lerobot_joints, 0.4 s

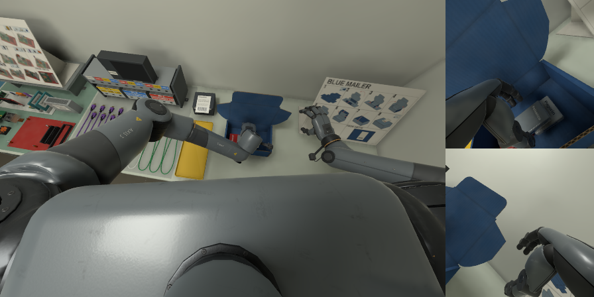R joints -14 86 -43 115 95 43 -28, 452 -392 983, 67 13 -73, 72 14 68, 68, tips 17 5 123, 27 89 125, 6 89 125, -16 89 121. L joints 62 5 -113 78 17 -63 115, 440 -155 859, 3 1 -100, -98 19 -3, 68, tips 16 -4 124, 27 -88 125, 6 -88 125, -16 -88 121. Torso joints 840. Base. Head -3 69. Camera 106 -4 1568, 36 -2 -93, -5 -100 0
{"right_j1.pos": -14.2, "right_j2.pos": 85.8, "right_j3.pos": -42.6, "right_j4.pos": 115.2, "right_j5.pos": 94.8, "right_j6.pos": 43.3, "right_j7.pos": -27.6, "right_grip.pos": 70, "right_thumb_x.pos": 16.6, "right_thumb_y.pos": 4.7, "right_thumb_z.pos": 123.5, "right_index_x.pos": 27.4, "right_index_y.pos": 88.8, "right_index_z.pos": 124.8, "right_middle_x.pos": 5.6, "right_middle_y.pos": 88.8, "right_middle_z.pos": 124.7, "right_ring_x.pos": -16.4, "right_ring_y.pos": 88.9, "right_ring_z.pos": 121.0, "left_j1.pos": 61.8, "left_j2.pos": 4.9, "left_j3.pos": -112.9, "left_j4.pos": 77.8, "left_j5.pos": 17.0, "left_j6.pos": -63.4, "left_j7.pos": 114.9, "left_grip.pos": 71, "left_thumb_x.pos": 16.4, "left_thumb_y.pos": -4.0, "left_thumb_z.pos": 123.8, "left_index_x.pos": 27.3, "left_index_y.pos": -88.0, "left_index_z.pos": 125.2, "left_middle_x.pos": 5.6, "left_middle_y.pos": -88.5, "left_middle_z.pos": 124.9, "left_ring_x.pos": -16.3, "left_ring_y.pos": -88.3, "left_ring_z.pos": 121.1, "t1.pos": 839.9, "forward.pos": 0.0, "left.pos": 0.0, "turn_left.pos": 0.0, "pan.pos": -2.9, "tilt.pos": 68.7}

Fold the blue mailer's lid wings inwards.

{"right_j1.pos": -14.2, "right_j2.pos": 85.8, "right_j3.pos": -42.6, "right_j4.pos": 115.3, "right_j5.pos": 95.1, "right_j6.pos": 43.3, "right_j7.pos": -27.9, "right_grip.pos": 70, "right_thumb_x.pos": 16.5, "right_thumb_y.pos": 4.3, "right_thumb_z.pos": 123.4, "right_index_x.pos": 27.9, "right_index_y.pos": 89.4, "right_index_z.pos": 124.9, "right_middle_x.pos": 5.6, "right_middle_y.pos": 88.6, "right_middle_z.pos": 124.7, "right_ring_x.pos": -16.4, "right_ring_y.pos": 88.8, "right_ring_z.pos": 121.0, "left_j1.pos": 68.7, "left_j2.pos": 20.6, "left_j3.pos": -113.6, "left_j4.pos": 97.5, "left_j5.pos": 9.6, "left_j6.pos": -58.9, "left_j7.pos": 111.8, "left_grip.pos": 71, "left_thumb_x.pos": 16.4, "left_thumb_y.pos": -4.2, "left_thumb_z.pos": 123.8, "left_index_x.pos": 27.0, "left_index_y.pos": -88.3, "left_index_z.pos": 125.1, "left_middle_x.pos": 5.6, "left_middle_y.pos": -88.7, "left_middle_z.pos": 124.9, "left_ring_x.pos": -16.1, "left_ring_y.pos": -87.7, "left_ring_z.pos": 121.1, "t1.pos": 840.0, "forward.pos": 0.0, "left.pos": 0.0, "turn_left.pos": 0.0, "pan.pos": -3.0, "tilt.pos": 68.7}
